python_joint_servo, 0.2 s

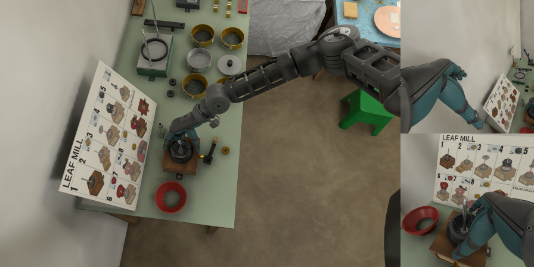R joints 25 60 -54 86 90 -21 9, 536 -310 100, -1 51 -86, 100 3 1, 66, tips 16 -8 124, 16 102 125, 6 43 74, -10 40 66. L joints 91 13 -35 63 70 -87 7, 650 40 703, 3 -33 -94, -77 60 -23, 96, tips 15 12 123, 21 -106 124, 4 -106 125, -13 -107 122. Torso joints 605. Camera 439 7 1022, 4 -38 -92, -99 -12 1
right.servo_j([0.432, 1.049, -0.937, 1.501, 1.562, -0.375, 0.156])
right.gripper.move(0.066)
right.move_thumb(0.016, -0.008, 0.124)
right.move_index(0.016, 0.102, 0.125)
right.move_middle(0.006, 0.043, 0.074)
right.move_ring(-0.010, 0.040, 0.066)
left.servo_j([1.587, 0.222, -0.603, 1.103, 1.225, -1.522, 0.118])
left.gripper.move(0.096)
left.move_thumb(0.015, 0.012, 0.123)
left.move_index(0.021, -0.106, 0.124)
left.move_middle(0.004, -0.106, 0.125)
left.move_ring(-0.013, -0.107, 0.122)
torso.move(0.605)

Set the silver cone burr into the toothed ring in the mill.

right.servo_j([0.427, 1.056, -0.927, 1.498, 1.588, -0.381, 0.130])
right.gripper.move(0.058)
right.move_thumb(0.015, 0.000, 0.125)
right.move_index(0.015, 0.095, 0.126)
right.move_ring(-0.010, 0.041, 0.065)
